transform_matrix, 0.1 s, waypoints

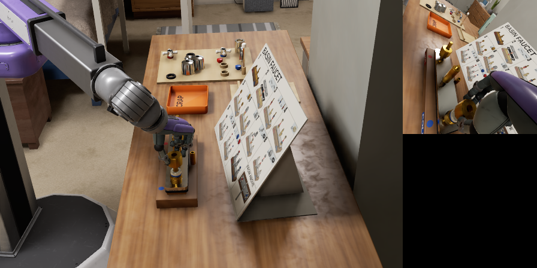R 628 -468 125, 3 0 -100, 56 83 2, 29, tips 15 25 122, 24 68 123, 6 70 123, -8 28 64, -17 31 57. Camera 832 -1480 824, -11 84 -53, 99 11 -4
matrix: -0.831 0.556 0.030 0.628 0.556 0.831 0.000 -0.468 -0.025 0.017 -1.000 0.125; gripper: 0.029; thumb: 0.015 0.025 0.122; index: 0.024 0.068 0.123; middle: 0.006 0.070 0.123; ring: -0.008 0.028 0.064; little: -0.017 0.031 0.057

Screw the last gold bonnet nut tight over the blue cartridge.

matrix: -0.831 0.556 0.030 0.628 0.556 0.831 0.001 -0.467 -0.024 0.017 -1.000 0.124; gripper: 0.015; thumb: 0.016 0.043 0.117; index: 0.023 0.060 0.121; middle: 0.006 0.061 0.120; ring: -0.008 0.029 0.064; little: -0.016 0.031 0.058
